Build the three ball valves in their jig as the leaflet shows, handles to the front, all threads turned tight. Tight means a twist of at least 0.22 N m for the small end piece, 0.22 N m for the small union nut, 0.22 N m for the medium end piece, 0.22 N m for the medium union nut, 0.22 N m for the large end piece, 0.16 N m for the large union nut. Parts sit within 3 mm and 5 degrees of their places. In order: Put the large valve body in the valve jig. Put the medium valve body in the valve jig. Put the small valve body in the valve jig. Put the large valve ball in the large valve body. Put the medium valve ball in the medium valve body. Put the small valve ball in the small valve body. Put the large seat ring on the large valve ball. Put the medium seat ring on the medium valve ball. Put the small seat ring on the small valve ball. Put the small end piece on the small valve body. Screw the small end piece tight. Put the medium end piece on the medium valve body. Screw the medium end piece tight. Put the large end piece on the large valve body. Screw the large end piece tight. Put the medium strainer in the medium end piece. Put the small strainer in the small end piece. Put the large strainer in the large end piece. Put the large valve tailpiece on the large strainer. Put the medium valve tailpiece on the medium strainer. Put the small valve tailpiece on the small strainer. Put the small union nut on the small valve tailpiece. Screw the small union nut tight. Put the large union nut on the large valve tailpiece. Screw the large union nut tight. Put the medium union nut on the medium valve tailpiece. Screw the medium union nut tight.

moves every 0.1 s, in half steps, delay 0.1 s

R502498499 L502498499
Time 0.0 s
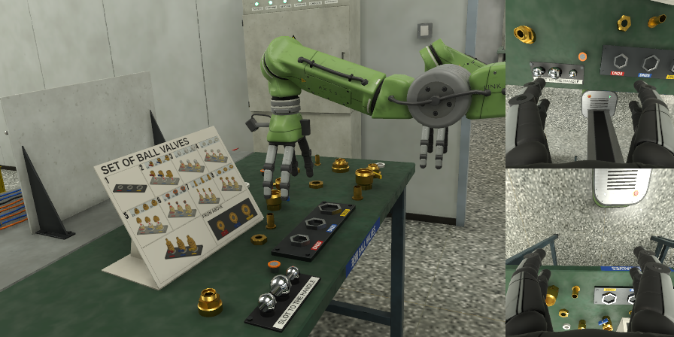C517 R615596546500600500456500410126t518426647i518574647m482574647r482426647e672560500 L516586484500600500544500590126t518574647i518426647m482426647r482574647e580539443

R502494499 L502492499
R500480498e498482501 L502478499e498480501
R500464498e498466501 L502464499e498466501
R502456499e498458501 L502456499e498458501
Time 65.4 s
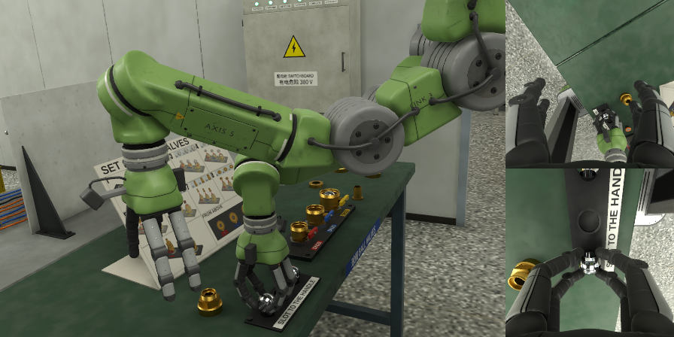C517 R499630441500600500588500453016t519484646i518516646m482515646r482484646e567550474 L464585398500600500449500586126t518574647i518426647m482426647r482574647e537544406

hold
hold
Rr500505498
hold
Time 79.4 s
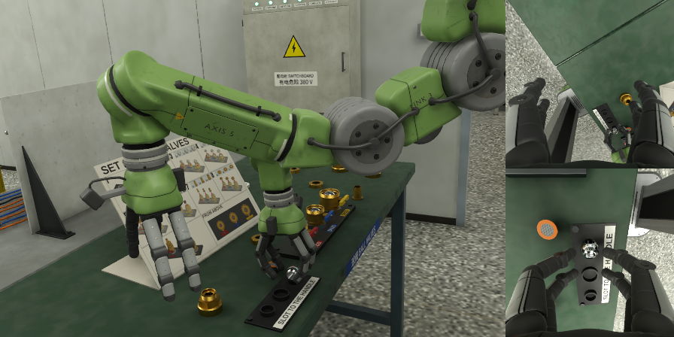C517 R511629464506600496587493452037t519473646i518526646m482527646r482474646e582557487 L463585398500600500449500586126t518574647i518426647m482426647r482574647e537544406

R504502501500500500500
hold
R502498500
Rt500504500i500498501m500497500r500503500
Rt500509500i500492501m500491500r500509500
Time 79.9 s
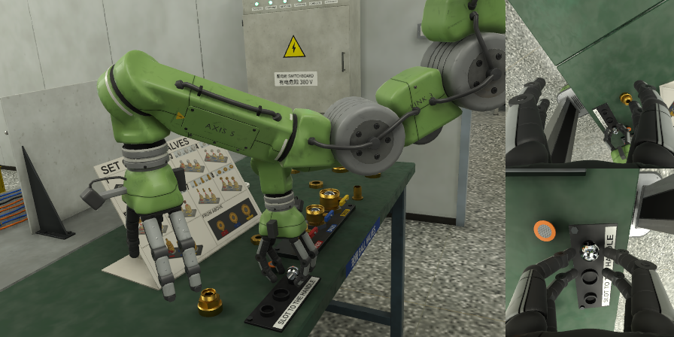C517 R511630464506600497587493452038t519473647i518527646m482527647r482473647e582558487 L464585398500600500449500586126t518574647i518426647m482426647r482574647e537544406

Rt500512500i500488501m500488500r500512500
Rt500504499i500495499m500495499r500505499
Rt500505497i500492496m500493497r500507497
Rt500505497i500493496
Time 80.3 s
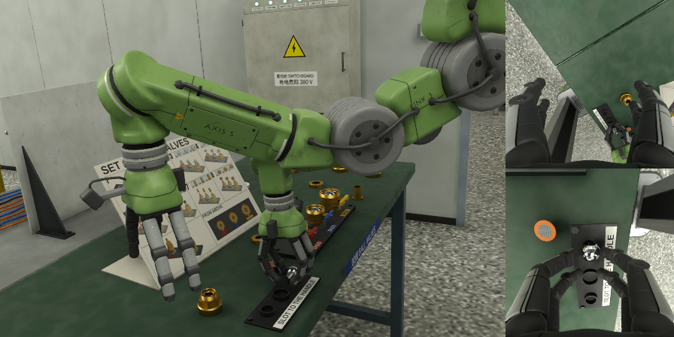C517 R511630464506600497587493452025t519480648i518521648m482518647r482482647e582558487 L463585398500600500449500586126t518574647i518426647m482426647r482574647e537544406

Rt500509498i500490497m500492498r500508498
Rm500495499
hold
Rr500501500
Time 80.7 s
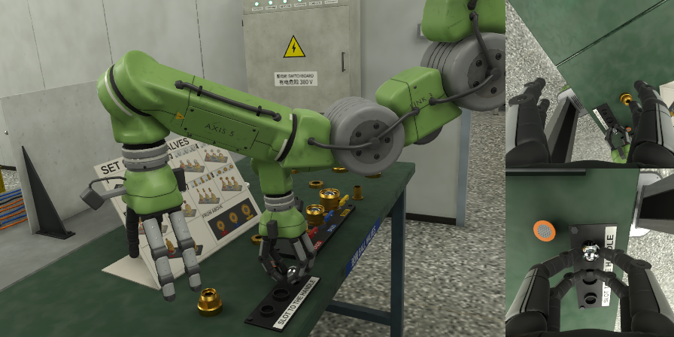C517 R511630464506600496587493452024t519481647i518521646m482512644r482488644e582558487 L464585398500600500449500586126t518574647i518426647m482426647r482574647e537544406

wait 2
R502498500
R502496500
R502492500
R502488500
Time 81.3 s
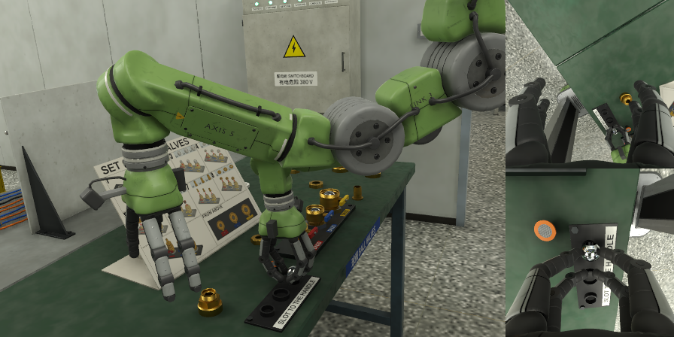C517 R511630464506600496587493452024t519481647i518521647m482511644r482490644e582558487 L464585398500600500449500586126t518574647i518426647m482426647r482574647e537544406

R502484500
R503478503
R504466507503500505500
R506454516506500510500
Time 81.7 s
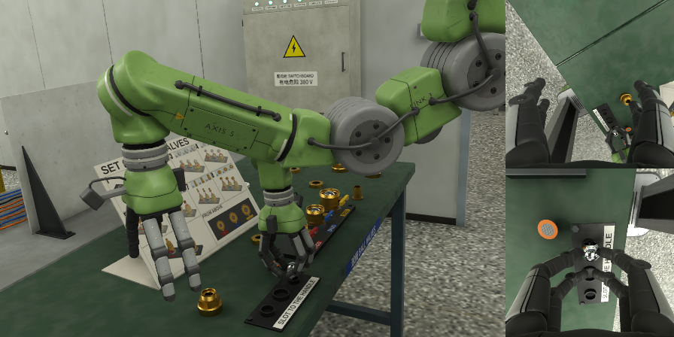C517 R511626464506600496587493452024t519481647i518521647m482511644r482490644e582557488 L463585398500600500449500586126t518574647i518426647m482426647r482574647e537544406

R510448533506500510500
R513448553
R514454574501500502500
R515462586
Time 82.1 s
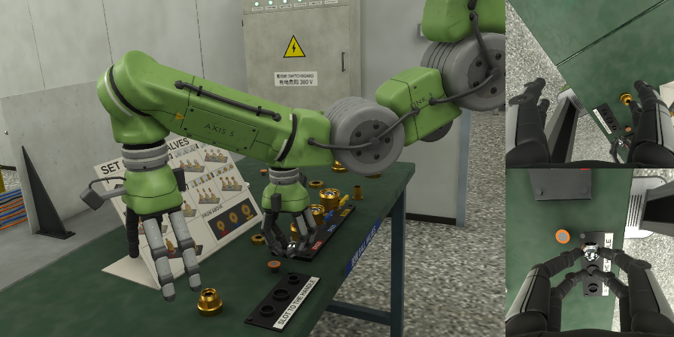C517 R513616471500600499588500452024t519481647i518521647m482511644r482490644e588557490 L464585398500600500449500586126t518574647i518426647m482426647r482574647e537544406

R517476595
R519490598e521490522
R521504598
R518512591
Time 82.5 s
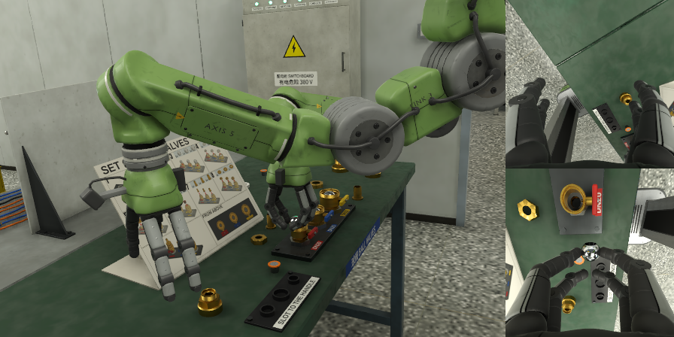C517 R516611490499600499588500452024t519481647i518521647m482511644r482490644e593556495 L463585398500600500449500586126t518574647i518426647m482426647r482574647e537544406

R515518572
R512520550
R508514527
hold
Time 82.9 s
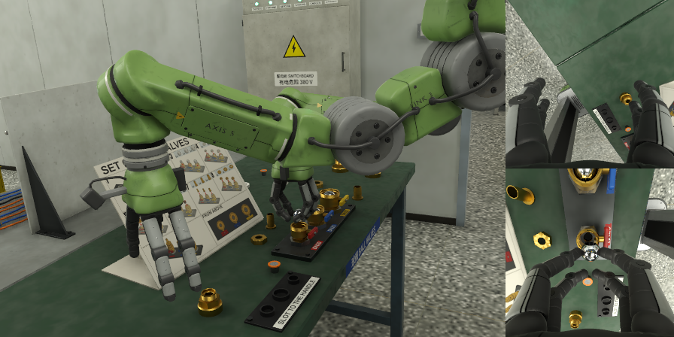C517 R519614506500600499588500452024t519481647i518521647m482511644r482490644e596556498 L464585398500600500449500586126t518574647i518426647m482426647r482574647e537544406

hold
hold
hold
R502504500
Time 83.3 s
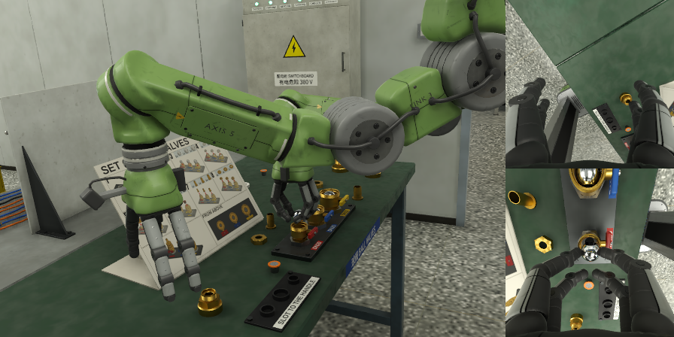C517 R519615507500600500588500452024t519481647i518521647m482511644r482490644e596556498 L464585398500600500449500586126t518574647i518426647m482426647r482574647e537544406

R500508502
R500508502
R500506500
R502506500
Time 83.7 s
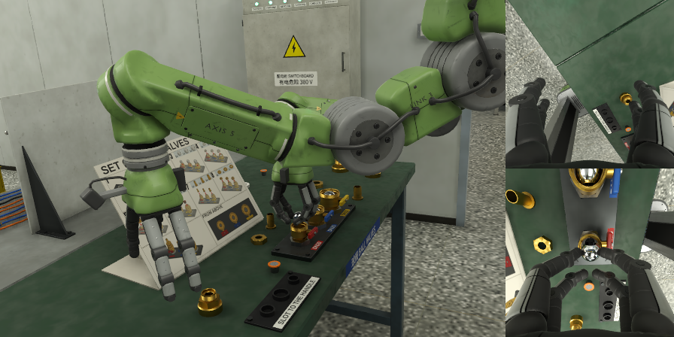C517 R519617507500600500588500452024t519481647i518521647m482511644r482490644e596557498 L464585398500600500449500586126t518574647i518426647m482426647r482574647e537544406

R502504500
R504502501
R504502501
hold
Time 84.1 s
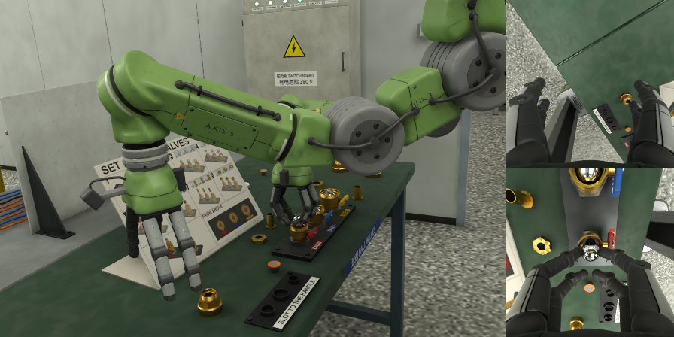C517 R519618507500600500588500452024t519481647i518521647m482511644r482490644e596557498 L464585398500600500449500586126t518574647i518426647m482426647r482574647e537544406

R502500500
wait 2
R502500500
hold
R502502500
hold
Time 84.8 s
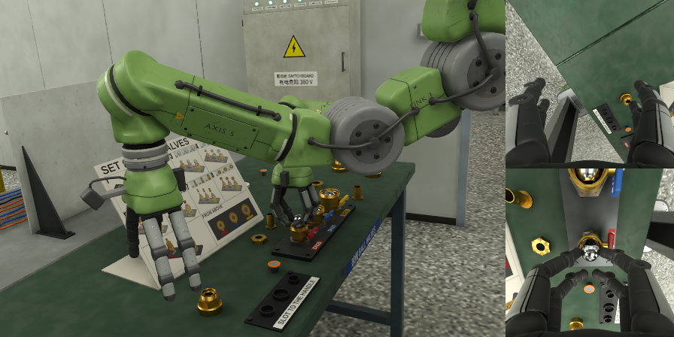C517 R519618507500600500588500452024t519481647i518521647m482511644r482490644e596557498 L464585398500600500449500586126t518574647i518426647m482426647r482574647e537544406

hold
R502500500
hold
hold
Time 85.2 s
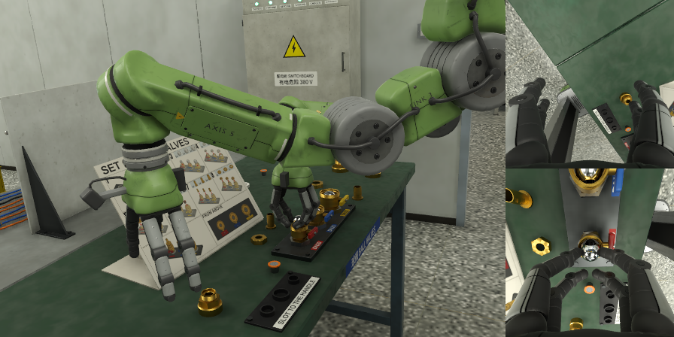C517 R519619507500600500588500452024t519481647i518521647m482511644r482490644e596557498 L464585398500600500449500586126t518574647i518426647m482426647r482574647e537544406

hold
Rt500504499i500495499
Rt500499500i500499500
Ri500501500m500501500r500499500
Rt500498500i500502500m500502500r500498500
Rt500498500i500503500m500503500r500497500
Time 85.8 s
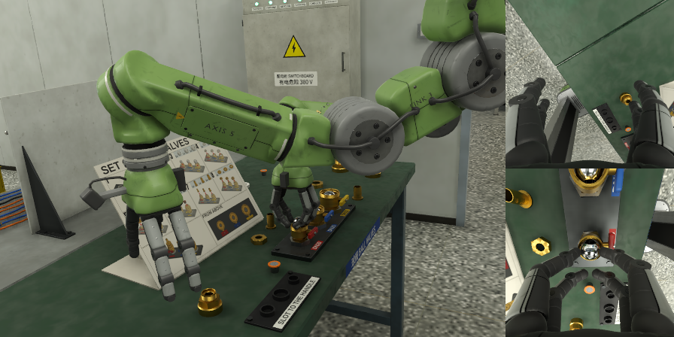C517 R519619507500600500588500452025t519480647i518522647m482511644r482489644e596557498 L464585398500600500449500586126t518574647i518426647m482426647r482574647e537544406

Rt500493500i500507500m500512502r500488502
Rt500489499i500512499m500518502r500482502
Rt500485499i500516499m500522502r500478502
Rt500483499i500518499m500522501r500477501
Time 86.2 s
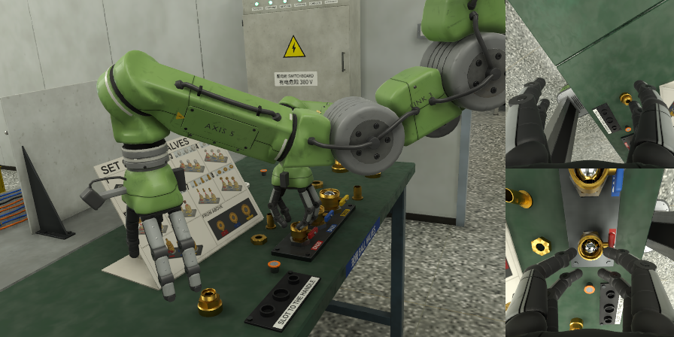C517 R519619507500600500588500452042t519472647i518530647m482523646r482477646e596557498 L464585398500600500449500586126t518574647i518426647m482426647r482574647e537544406

Rt500482500i500519500m500521501r500478501
Rt500482500i500519500m500521500r500479500
Rt500485500i500519500m500520500r500480500
Rt500484500i500516500m500519500r500481500
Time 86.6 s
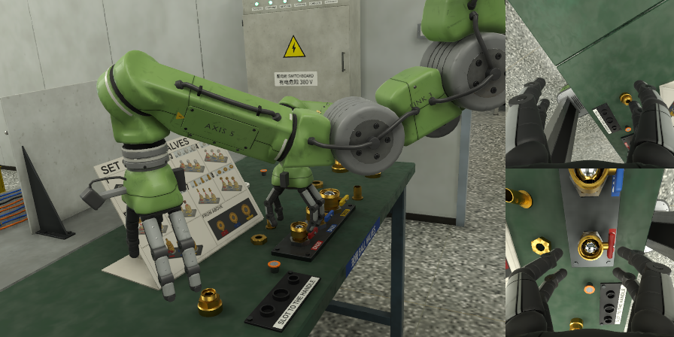C517 R519619507500600500588500452086t519450647i518552647m482549647r482451647e596557498 L464585398500600500449500586126t518574647i518426647m482426647r482574647e537544406

Rt500484500i500517500m500515500r500481499
Rt500483500i500510500m500512500r500484499
Rt500489500i500508500m500509500
Ri500504500m500508500r500495500
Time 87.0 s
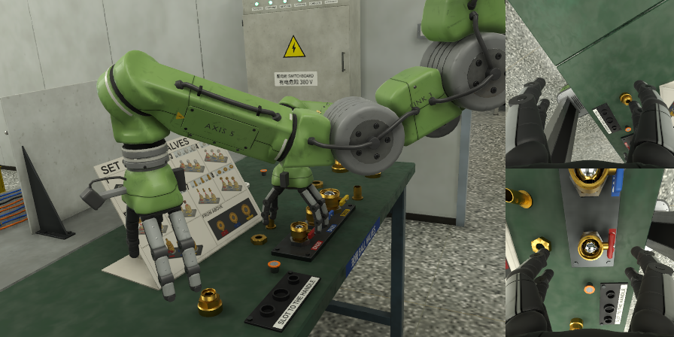C517 R519619507500600500588500452125t519429647i518570647m482568647r482429646e596557498 L464585398500600500449500586126t518574647i518426647m482426647r482574647e537544406

hold
Rt500499500
Rt500509500i500495500m500495500r500506500
Rt500512500i500489500m500489500r500511500
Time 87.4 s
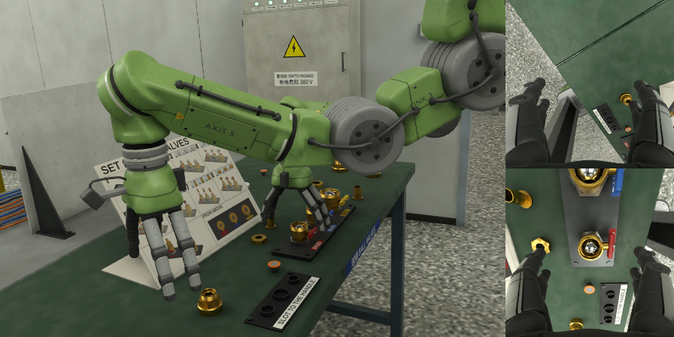C517 R519619507500600500588500452126t519426647i518574647m482574647r482426646e596557498 L464585398500600500449500586126t518574647i518426647m482426647r482574647e537544406

Rt500511500i500488500m500489500r500512500
Rt500508499i500489499m500490499r500511499
Rt500506500i500489500m500490500r500512500
Rt500505500i500489500m500489500r500512500
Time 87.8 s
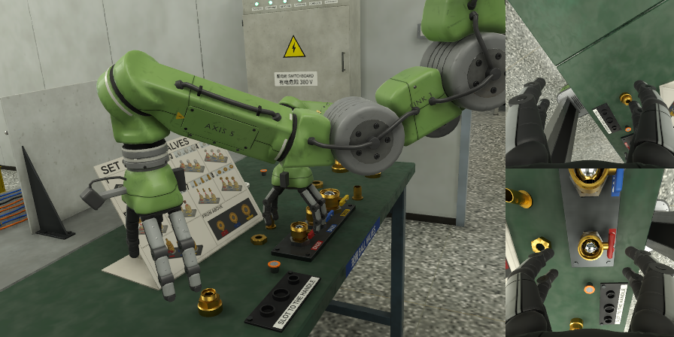C517 R519619507500600500588500452103t519440647i518560647m482560647r482441646e596557498 L464585398500600500449500586126t518574647i518426647m482426647r482574647e537544406

Rt500505500i500488500m500489500r500513500
Rt500506500i500488500m500489500r500512500
Rt500507500i500488500m500489500r500512500
Rt500508500i500488500m500489500r500512500
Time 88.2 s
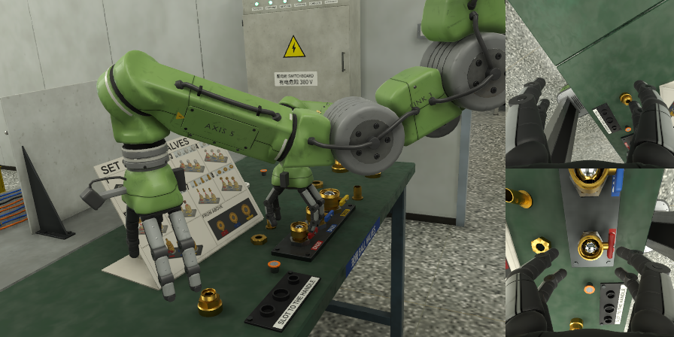C517 R519619507500600500588500452083t519447647i518546647m482548647r482455646e596557498 L464585398500600500449500586126t518574647i518426647m482426647r482574647e537544406

Rt500508500i500488500m500489500r500512500
Rt500509500i500488500m500488500r500512500
Rt500509500i500488500m500488500r500511500
Rt500510500i500495500m500489500r500505500
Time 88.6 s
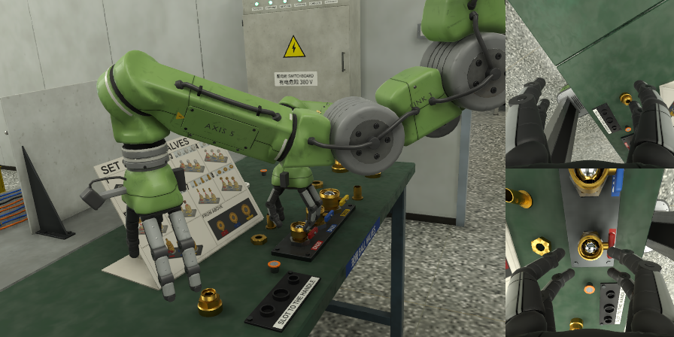C517 R519619507500600500588500452059t519457647i518532647m482535647r482469647e596557498 L464585398500600500449500586126t518574647i518426647m482426647r482574647e537544406

Rt500512500i500495500m500494500r500504500
Rt500512500m500496500
Rt500502499i500493499m500495499r500506499
Rt500502500i500499500m500499500r500501500
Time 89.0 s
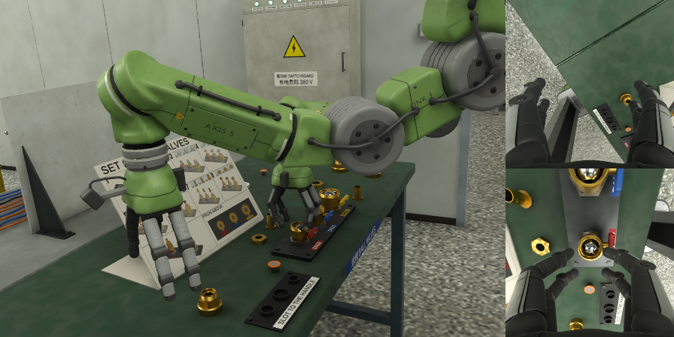C517 R519619507500600500588500452039t519471647i518526647m482526647r482474647e596557498 L464585398500600500449500586126t518574647i518426647m482426647r482574647e537544406

Rt500503500
R502498500
R502492499m500501500
R502484499
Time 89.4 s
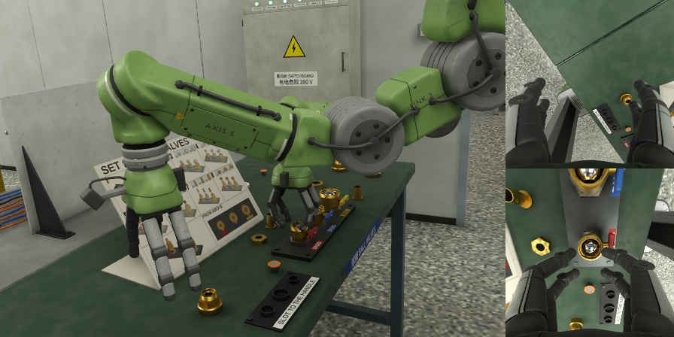C517 R519619507500600500588500452035t519474647i518525647m482525647r482475646e596557498 L464585398500600500449500586126t518574647i518426647m482426647r482574647e537544406

R503472503500502500500
R504458509500506500500
R507448520500510500500
R513448540500516500500
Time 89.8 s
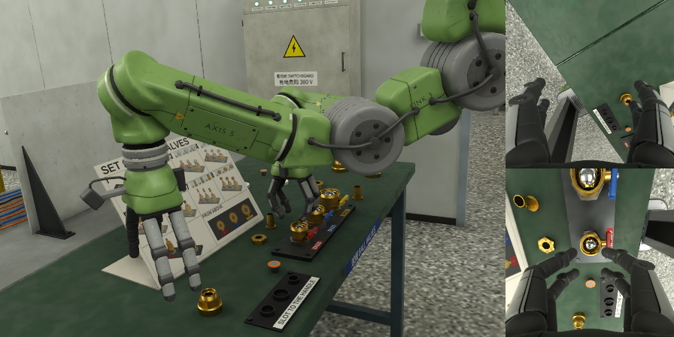C517 R519612508499600500586500449035t519474647i518525647m482526647r482475646e596556498 L464585398500600500449500586126t518574647i518426647m482426647r482574647e537544406

R517458556500518500500
R515480553500512498500
R513500540500506498500
hold
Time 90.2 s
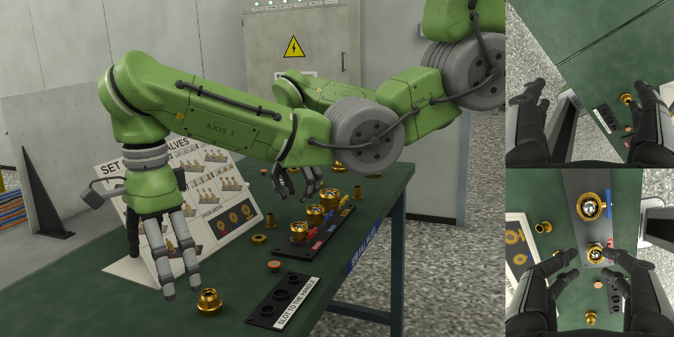C517 R522605518500600500581500441035t519474647i518525647m482526647r482475646e596554500 L464585398500600500449500586126t518574647i518426647m482426647r482574647e537544406

R503500505
hold
hold
hold
